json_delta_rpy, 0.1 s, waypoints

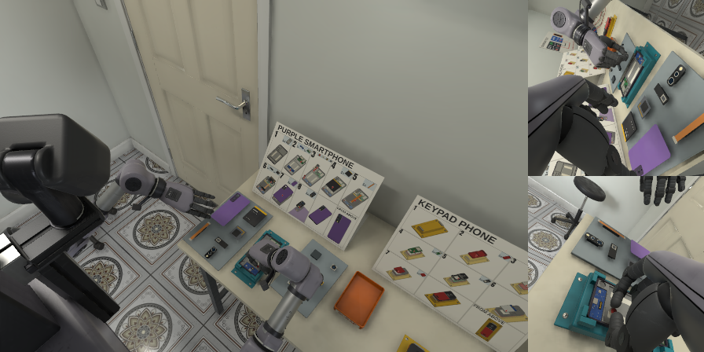R 473 -81 52, 0 5 -100, 18 98 5, 0, tips 15 36 108, 22 55 110, 5 45 65, -12 41 58, -27 39 52. L 469 189 143, 57 -1 -82, -10 99 -8, 96, tips 15 12 123, 26 -105 124, 5 -106 125, -16 -106 122, -40 -102 103. Base. Camera 142 -369 1021, 50 41 -76, 64 -77 1

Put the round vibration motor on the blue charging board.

{"right": {"position": {"x": -8.6, "y": 41.4, "z": -4.4}, "rotation": {"roll": 0.6, "pitch": -0.2, "yaw": -0.5}, "thumb": {"thumb_x": 1.7, "thumb_y": 3.8, "thumb_z": -1.6}, "index": {"index_x": 0.0, "index_y": -4.1, "index_z": -2.1}, "middle": {"middle_x": 0.0, "middle_y": 0.0, "middle_z": -0.1}, "ring": {"ring_x": 0.2, "ring_y": -0.5, "ring_z": 0.6}, "little": {"little_x": 0.3, "little_y": 0.0, "little_z": 0.5}}, "left": {"position": {"x": -0.5, "y": 0.4, "z": 0.9}, "rotation": {"roll": -0.5, "pitch": -0.4, "yaw": -0.2}, "thumb": {"thumb_x": -0.1, "thumb_y": 0.0, "thumb_z": 0.0}, "index": {"index_x": 0.0, "index_y": 0.1, "index_z": 0.0}, "middle": {"middle_x": 0.0, "middle_y": 0.1, "middle_z": 0.0}}, "base": {"forward": 0.1, "left": 0.4, "turn_left": 0.0}}
